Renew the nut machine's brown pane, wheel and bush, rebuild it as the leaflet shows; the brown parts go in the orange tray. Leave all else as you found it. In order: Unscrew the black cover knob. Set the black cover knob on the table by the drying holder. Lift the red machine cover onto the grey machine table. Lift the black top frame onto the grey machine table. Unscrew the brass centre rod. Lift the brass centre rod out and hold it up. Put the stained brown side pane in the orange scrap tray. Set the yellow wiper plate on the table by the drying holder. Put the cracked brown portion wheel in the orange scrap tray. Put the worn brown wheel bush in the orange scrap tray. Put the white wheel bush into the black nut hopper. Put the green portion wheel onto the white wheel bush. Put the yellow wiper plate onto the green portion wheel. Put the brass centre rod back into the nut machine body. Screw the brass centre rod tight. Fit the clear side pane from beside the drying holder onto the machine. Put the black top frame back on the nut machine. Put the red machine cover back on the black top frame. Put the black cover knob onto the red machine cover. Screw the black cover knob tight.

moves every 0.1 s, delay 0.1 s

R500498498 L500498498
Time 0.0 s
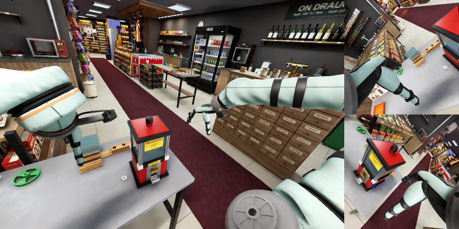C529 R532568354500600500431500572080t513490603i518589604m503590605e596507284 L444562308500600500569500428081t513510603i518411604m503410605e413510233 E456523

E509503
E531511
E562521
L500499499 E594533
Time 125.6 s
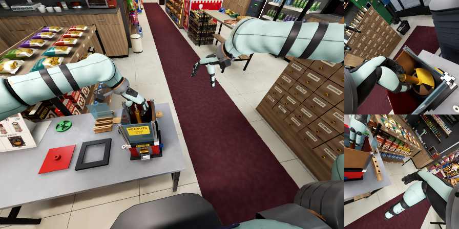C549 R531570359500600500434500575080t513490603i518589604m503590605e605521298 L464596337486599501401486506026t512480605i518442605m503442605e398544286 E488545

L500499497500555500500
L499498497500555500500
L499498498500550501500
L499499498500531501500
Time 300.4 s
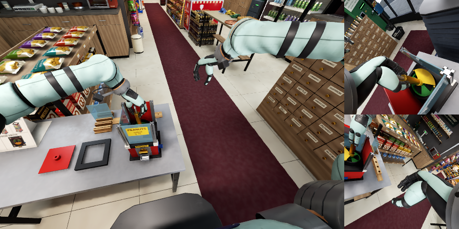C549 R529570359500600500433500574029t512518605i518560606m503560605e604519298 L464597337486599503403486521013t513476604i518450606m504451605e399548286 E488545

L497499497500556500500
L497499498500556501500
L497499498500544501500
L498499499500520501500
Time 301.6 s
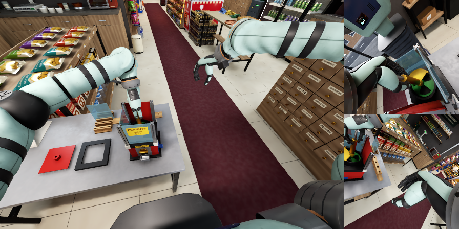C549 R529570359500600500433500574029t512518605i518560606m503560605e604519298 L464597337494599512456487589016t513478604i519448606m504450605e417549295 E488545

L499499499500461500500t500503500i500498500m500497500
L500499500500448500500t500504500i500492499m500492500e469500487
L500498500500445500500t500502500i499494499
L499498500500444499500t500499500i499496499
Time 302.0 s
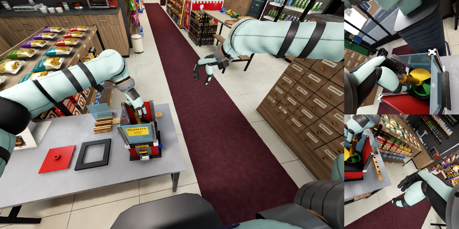C549 R529570359500600500433500574029t512518605i518560606m503560605e604519298 L464597337487599507413485547025t513481604i519443606m504444605e408549291 E488545

L499498500501444499500t500499500
L500498500501444499500i500501500
L500498500501445499500
L499499500500445499500
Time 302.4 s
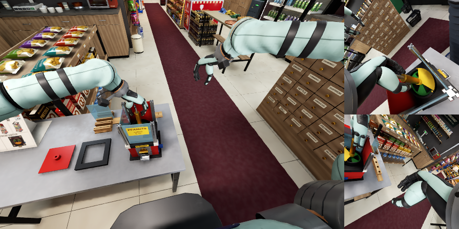C549 R529570359500600500433500574029t512518605i518560606m503560605e605519298 L464597338486599495407485466027t513480604i518441605m504441605e396545284 E488545

L499498500500444499500
L499498499501445500500
L499498499501445500500
L499498499501444500500
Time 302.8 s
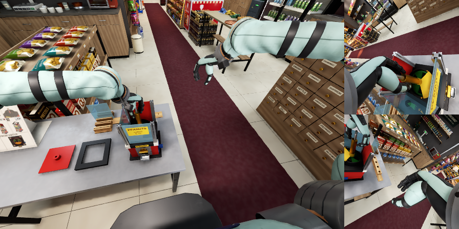C549 R529570359500600500433500574029t512518605i518560606m503560605e604519298 L463597338495599486465485408026t513480604i518442605m504441605e395533283 E488545

L499498499501444500500
L499499499500445501500e538475514
L499498498500445501500
L499498497500444501500
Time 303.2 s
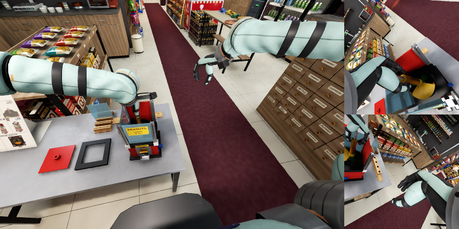C549 R529570359500600500433500574029t512518605i518560606m503560605e604519298 L463597338507599487546485413026t513480604i518442605m504441605e408523288 E488545

L498498497500444501500
L499498498500457502500
L499498498499480501500
L499498498
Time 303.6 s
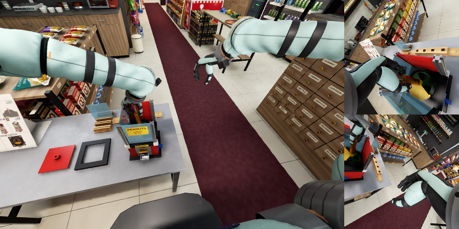C549 R529570359500600500433500574029t512518605i518560606m503560605e604519298 L463597337513599495592486463026t513480604i518442605m504441605e425515291 E488545

hold
L499498498500500501500
hold
L500499499
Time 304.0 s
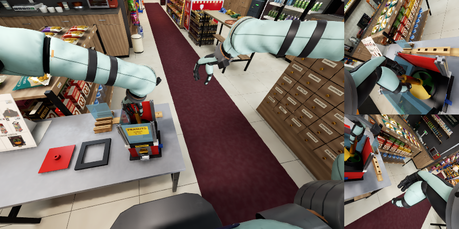C549 R529570359500600500433500574029t512518605i518560606m503560605e604519298 L463596337513599495592486464026t513480604i518442605m504441605e426515291 E488545

Lt500495500i500505500m500505500
hold
Li500506500m500505500
Li500506500m500505500
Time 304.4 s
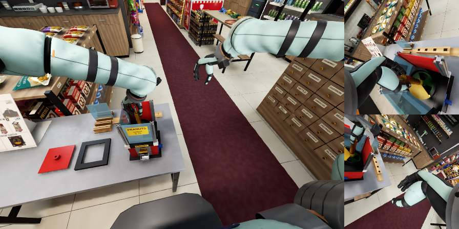C549 R529570359500600500433500574029t512518605i518560606m503560605e604519298 L463596337512599494592487464019t513477604i518446606m504445605e426515292 E488545

Lt500501500i500506500m500505500
Li500501500m500505500
Lm500506500
Lt500496499i499505498m500501499
Lt500491498i499509497m500501498
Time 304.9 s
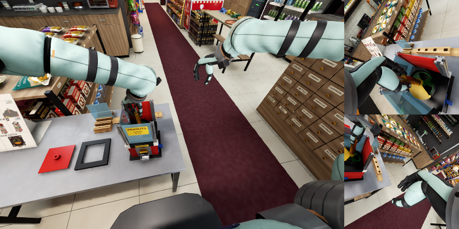C549 R529570359500600500433500574029t512518605i518560606m503560605e604519298 L463596337512599494592487464016t513478605i518448606m504451606e427515291 E488545

Lt501486497i499511497m500503498
L500499498500513499500t501490498i500509498
L500499499500536499500m500503499
L500499499500551499500t500490497i499510496m500504498
L501499499500556499500t501489497i499511496
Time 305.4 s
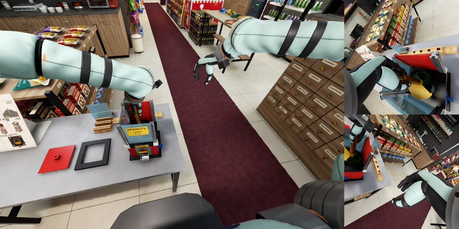C549 R529570359500600500433500574029t512518605i518560606m503560605e604519298 L463596337511599491580486442014t513476604i518449606m503450605e420517291 E488545

L501499499500557499500t501487496i499512496
L501499498501557499500
L501499498501557499500
L501499498500557500500
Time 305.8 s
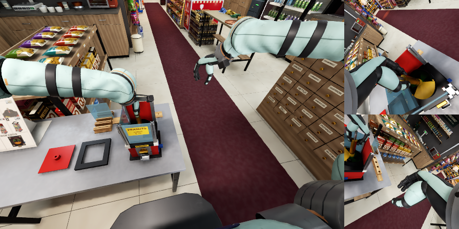C549 R529570359500600500433500574029t512518605i518560606m503560605e605519298 L464596337501599486509486401013t513476604i518449606m503450605e403527286 E488545

L500499498500557500500
L500499497500557499500
L500499497500557499500
L499499498500557499500
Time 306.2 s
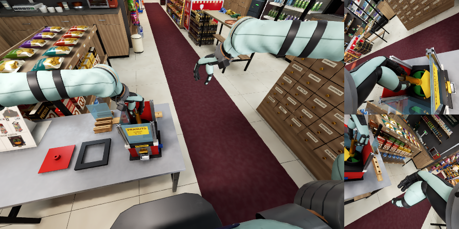C549 R529570359500600500433500574029t512518605i518560606m503560605e604519298 L464596337489599490430485430013t513475604i518449606m503450605e394537282 E488545

L499499497500557499500
L499499497499557500500
L499499498499557500500
L499499498500557500500
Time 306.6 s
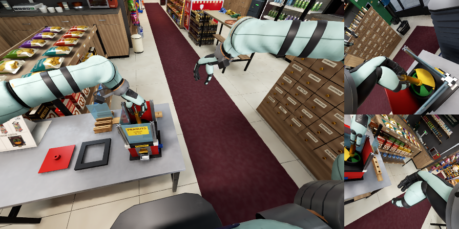C549 R529570359500600500433500574029t512518605i518560606m503560605e604519298 L464597337486599501401486508013t513475604i518449606m503450605e399547287 E488545

L498499497500557500500
L498499498500557500500t499488496i499513495
L498499499500544501500
L499499499500521501500
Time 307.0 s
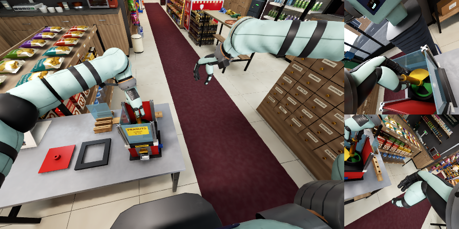C549 R529570359500600500433500574029t512518605i518560606m503560605e604519298 L464597337493599511443487581013t513475604i519449606m503450605e414549294 E488545

hold
hold
hold
L499498499501498501500t500493498i499506498m500502499
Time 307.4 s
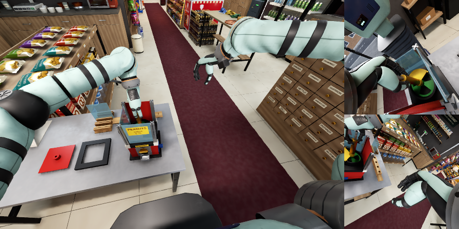C549 R529570359500600500433500574029t512518605i518560606m503560605e604519298 L464597337495599512459487590013t512476604i519450606m503451605e417549295 E488545

L500498499501497501500t501500500i500501500m500501500
L500499499500495500500t500501500i500499500m500499500
L499499499500489500500t500502500i500499500m500498500
L500499499500471501500t500502500i500498500m500497500e485498494
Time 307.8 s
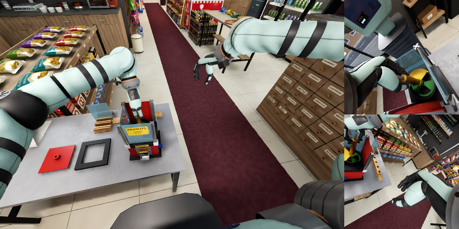C549 R529570359500600500433500574029t512518605i518560606m503560605e604519298 L464597337494599512455487588015t513477604i519449606m503450605e416549295 E488545

L500499500500453501500t500503500i500498500m500497500
L499498500501446500500t500504500i499492499m500493500
L499498500501444499500t500502500i499494499
L499499500500444499500t500499500
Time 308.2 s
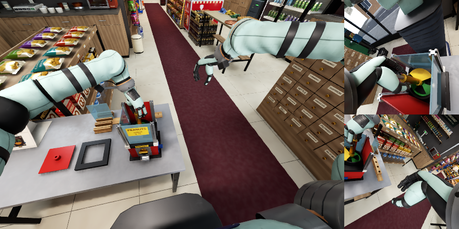C549 R529570359500600500433500574029t512518605i518560606m503560605e604519298 L464597337486599507413485546022t512480604i519445606m503446605e406549290 E488545

L499499500500444499500t500499500i499499500
L500498500501444499500e480479486
L500498500501444499500
L499498500501444499500
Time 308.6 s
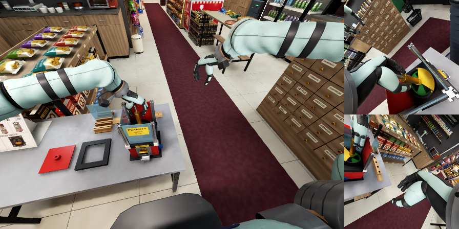C549 R529570359500600500433500574029t512518605i518560606m503560605e605519298 L464597338486599495408485464026t513480604i518441605m503442605e395543284 E488545

L499498499500445499500
L499498499500445500500
L499498499501444500500
L499498499501444500500
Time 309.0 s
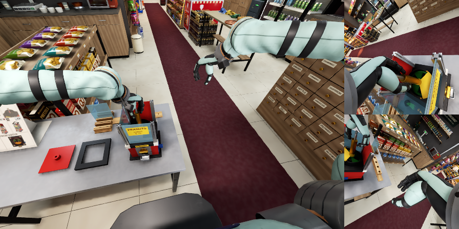C549 R529570359500600500433500574029t512518605i518560606m503560605e604519298 L464597338495599486466485407026t513480604i518441606m503442605e397531283 E488545

L498498499500444501500
L498498499500444501500
L499499498500445501500
L499498497500445502500
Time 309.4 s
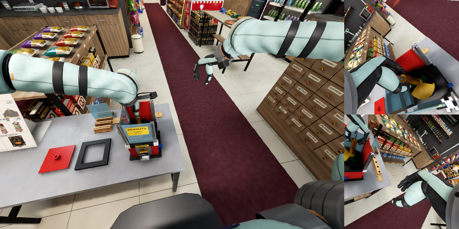C549 R529570359500600500433500574029t512518605i518560606m503560605e604519298 L463597338508599487548485414026t513480604i518441606m503442605e410521289 E488545

L498498497500448502500
L499498498500467501500
hold
hold
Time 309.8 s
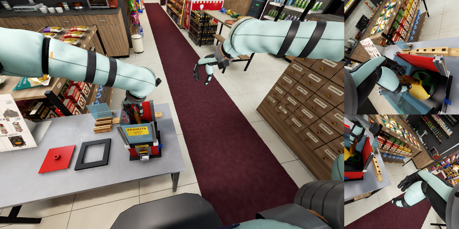C549 R529570359500600500433500574029t512518605i518560606m503560605e604519298 L463597337513599495592486465026t513480604i518441606m503442605e426515291 E488545

hold
L499498498t500498500i500503500m500502500
Lt500495500i500506500m500505500
Li500506500
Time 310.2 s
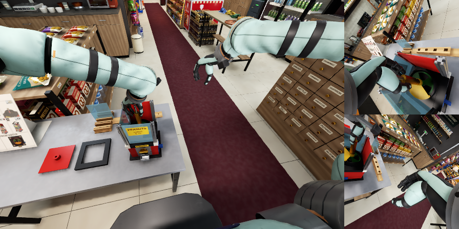C549 R529570359500600500433500574029t512518605i518560606m503560605e604519298 L463597337513599495593486466025t513480604i518442606m503442605e427515292 E488545

Lt500496500i500506500m500505500
Lt500496500i500506500m500505500
Lt500501500i500501499m500505500
Lm500505500
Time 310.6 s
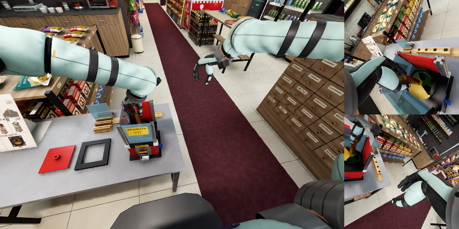C549 R529570359500600500433500574029t512518605i518560606m503560605e604519298 L463597337513599495593486466016t512476605i518447606m503448605e427515291 E488545

Lt501495499i500506499m500501500
Lt501486496i499511497m501502498
Lt502482495i499513497m501503498
L500499499500503500500i499512496
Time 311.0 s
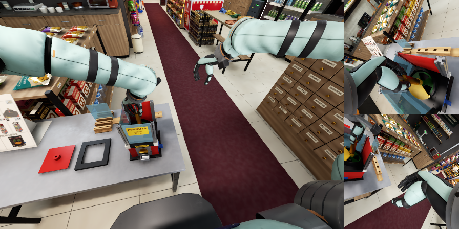C549 R529570359500600500433500574029t512518605i518560606m503560605e604519298 L463597337513599495593486466014t513476604i518449606m503450605e427515291 E488545

L500499499500521500500i499513496m500504498
L499499499500541500500t502483495i499514495m500505498
L500499500500550499500t502481493i499515494m500506497
L500499500500552499500t502479492i499517493
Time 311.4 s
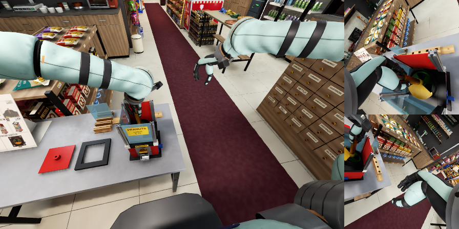C549 R529570359500600500433500574029t512518605i518560606m503560605e604519298 L463597337510599491577487438013t513475604i517448606m503450605e420517291 E488545

L500499499500551499500
L501499498500551499500
L501499498500552499500
L500499498500552500500
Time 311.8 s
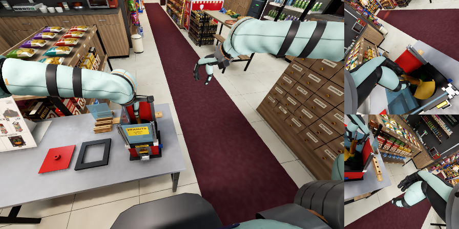C549 R529570359500600500433500574029t512518605i518560606m503560605e604519298 L464597338501599486510486402013t513475604i516449606m503450605e403526286 E488545

L500499498500551500500
L500499498499551499500
L500499498499552499500
L500499498500551499500
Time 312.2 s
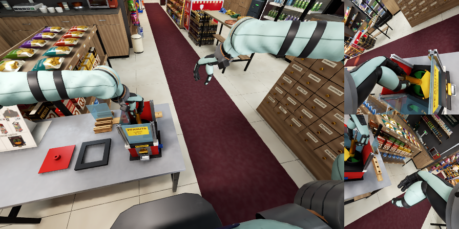C549 R529570359500600500433500574029t512518605i518560606m503560605e604519298 L464597337490599489437485423013t513475604i516448606m503450605e394535282 E488545

L500499497500551499500t500479492
L500499497499552499500
L500499497499552500500
L499499497500550500500t497480492i501518493
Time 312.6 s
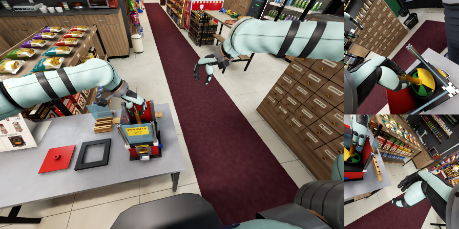C549 R529570359500600500433500574029t512518605i518560606m503560605e604519298 L464597337486599499401486491012t516474604i516448606m503451604e397545285 E488545

L499499496500543500500
L499499497500536500500t492481492
L499499498500532501500
L499499499500529501500t491481493i498514495m501506498
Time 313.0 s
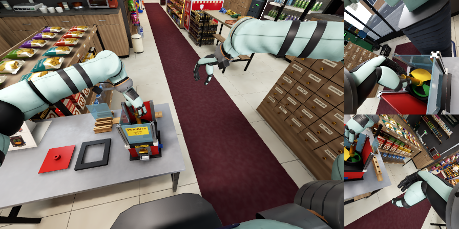C549 R529570359500600500433500574029t512518605i518560606m503560605e604519298 L464597337489599508417487554010t519473604i519450606m503451604e406549291 E488545

L500499500500518501500
L501499501500506501500t490483493i499511495m501508496
hold
Lt489484493
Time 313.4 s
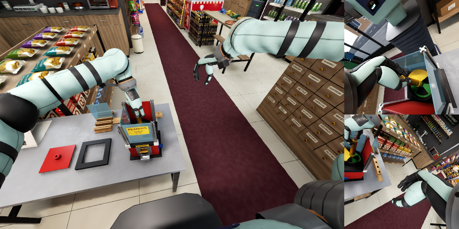C549 R529570359500600500433500574029t512518605i518560606m503560605e605519299 L464597337492599510435487575008t519471604i518452605m503450605e412549294 E488545

L501499500500500500500
Lt488484493i498509496m501509496
L501499500
hold
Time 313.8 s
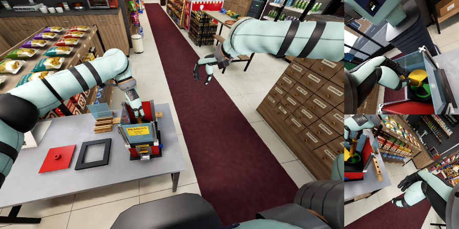C549 R529570359500600500433500574029t512518605i518560606m503560605e605519299 L463597337492599510436488575007t518471603i519454604m503449605e412550294 E488545

Rt501502500i500499500m500499500 Lt491486494i499507497m501508496
L503498501t496494498i500503499m501504499
L503498502501499501500t500501500i500499500m500499500
Li500499500
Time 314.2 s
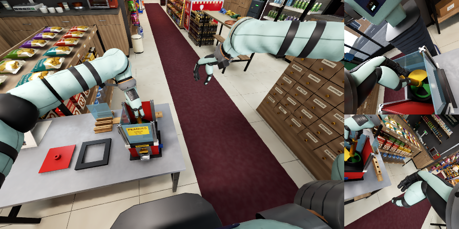C549 R529570359500600500433500574027t513520605i518559606m503559605e605519299 L463597337492599510436487575008t519471604i519453605m503449605e412549294 E488545

Lt498502500i500499500m500498500
Lt498502500i500499500m500498500
Lt498505500i500496500m500496500
Lt495510501i500490500m500493500
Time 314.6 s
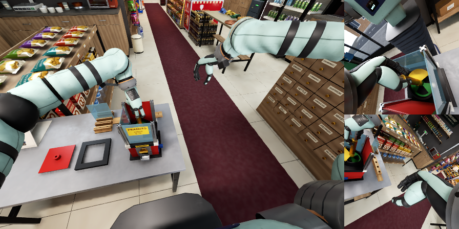C549 R529570359500600500433500574026t513520605i518559606m503559605e604519298 L464597337492599510436487575014t519474604i520449605m503446605e412549293 E488545

Lt493510500i499489499
Lt495506500i498492500m501496500
Lt498501500i498497500
hold
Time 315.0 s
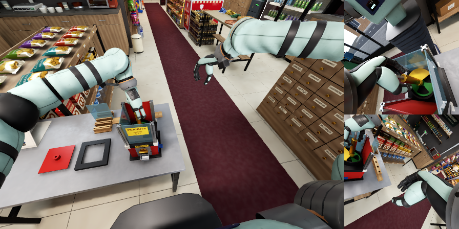C549 R529570359500600500433500574026t513520605i518559606m503559605e604519298 L464597337491599510435486575032t513483604i518439605m503440605e412549293 E488545

Li500501500
R500498499
R499498499
R493502503500501500500
R485507509501503500500 L500497498
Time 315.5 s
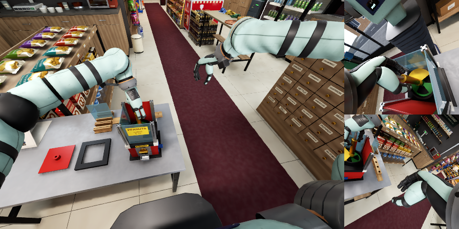C549 R529570359500600500433500575026t513520605i518559606m503559605e604519298 L464597337491599511435486575030t513482604i518439605m503439605e412549293 E488545

R474513517502505501500 L499493499500497500500
R464518525502507501500 L499487499500492500500
R457522528502509501500 L499477499500485500500
R452524528503510502500 L499468499500480500500
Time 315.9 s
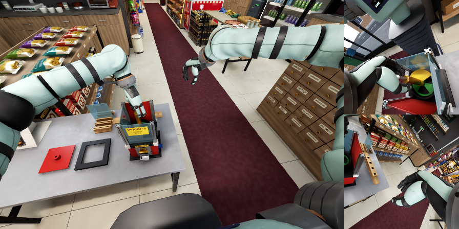C549 R517577369499600501440499580026t513520605i518559606m503559605e594521307 L464593337490599510429486569030t513482604i518439605m503439605e411547293 E488545

R449525524504510502500 L497463498500477500500
R447525518504510502500 L493462497500474499500
R445525512504511502500e441515517 L481472495500473499500
R443526507504511501500 L467485493501474498500
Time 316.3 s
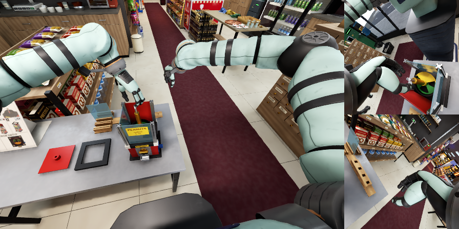C549 R494589379497600505453495588026t513520605i518559606m503559605e572528318 L461578336487599506408486538030t513482604i518439605m503439605e404538289 E488545

R442525501505510501500 L459493493501474497500
R442525495505510501500 L457495493501474498500
R445524491504510502500 L457494493501473498500e468493467
R450521489504509502500 L459494492501473498500
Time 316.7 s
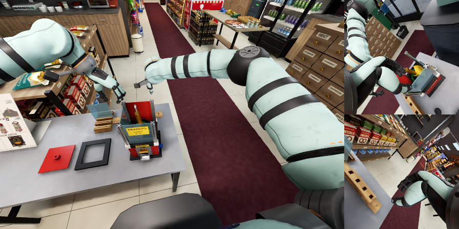C549 R469601380497600510468490594026t513520605i518559606m503559605e546536321 L444575334489599503401489498030t513482604i518439605m504439605e388536276 E488545

R461516490503507501500 L460494492501474498500
R474511492502504501500 L460494493501474498500
R487506496502502501500 L460494493500474498500
L460494493501474499500
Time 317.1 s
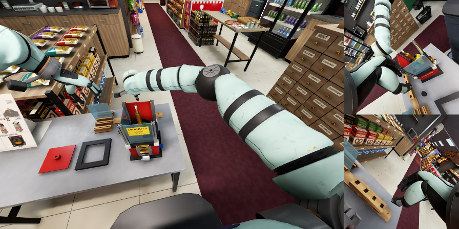C549 R454608377497599513476487596026t513520605i518559606m503559605e527545317 L425573331492600500410493458030t513482604i518439605m504439605e376533260 E488545

R501499499 L460494493501474499500
L460493493501474498500
L459494493501474498500
L459494493501473499500
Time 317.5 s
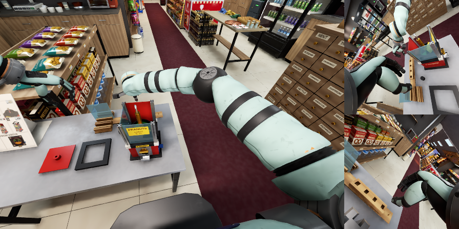C549 R453608377497599514477486596026t513520605i518559606m503559605e525546317 L407571328495600499434496425030t513482604i518439605m504439605e370530245 E488545

L459493493501473499500
L459494493501474499500
L462494493501475499500
L465494493501477499500
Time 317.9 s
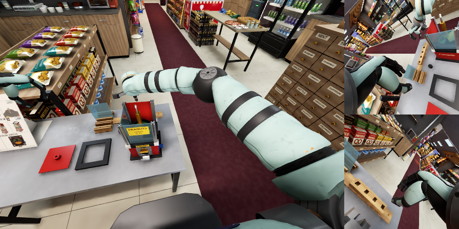C549 R453608377497599514477486596026t513520605i518559606m503559605e525546317 L388569326498600499469499405030t513482604i518439605m504439605e368528233 E488545

L472495494501482499500
L481496496501487500500
L491497498500493500500
hold
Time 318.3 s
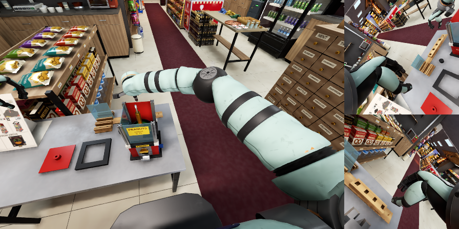C549 R453608377497599514477486596026t513520605i518559606m503559605e525546317 L376568324500600500494500400030t513482604i518439605m504439605e368526228 E488545

L501498499
hold
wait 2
L503498499
R503498499 L504498499
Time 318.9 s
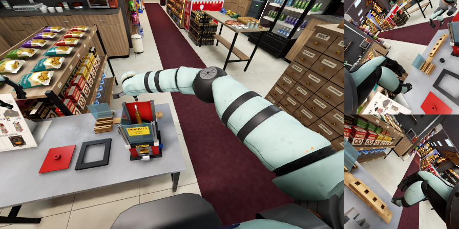C549 R453608377497599514477486596026t513520605i518559606m503559605e525546317 L376568324500600500494500400030t513482604i518439605m504439605e368526228 E488545

hold
hold
hold
hold
B501504500
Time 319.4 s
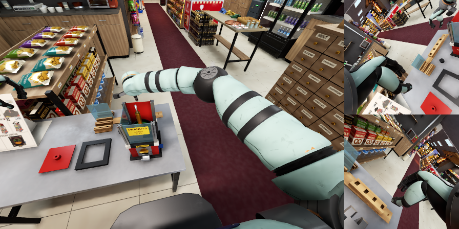C549 R454608377497599514477486596026t513520605i518559606m503559605e526546317 L377567324500600500494500400030t513482604i518439605m504439605e368526228 E488545

B504514500
B507525499
B510536499
B513545499
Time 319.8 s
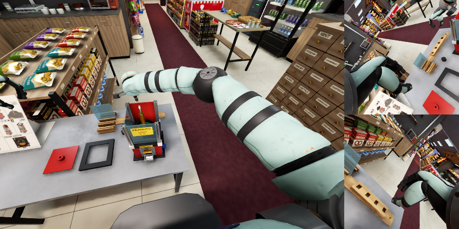C549 R453608377496599514477486596026t513520605i518559606m503559605e525546317 L376567324499600500494500400030t513482604i518439605m504439605e367526228 E488545

B515553498
B516558498
B517559498
B517558498
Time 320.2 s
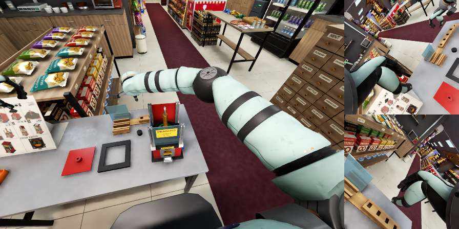C549 R454608377497599514477486596026t513520605i518559606m503559605e529546316 L376568324500600500494500400030t513482604i518439605m504439605e371526227 E488545

B516556498
B514551498
B512543499
B510533499
